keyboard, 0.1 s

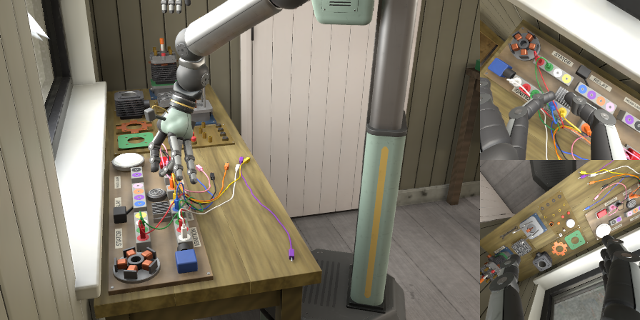R -189 232 1641, 0 100 0, -24 0 -97, 126, tips 0 -75 145, 23 74 147, 0 74 147, -23 74 147. L -195 529 1083, -36 88 -32, -67 0 74, 14, tips 0 16 145, 23 -102 129, 0 -15 147, -23 -101 130. Base. Camera 686, 0 43 90, 100 1 0

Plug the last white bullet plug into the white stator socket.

L> d13 r1 w12 i4 q4 l3
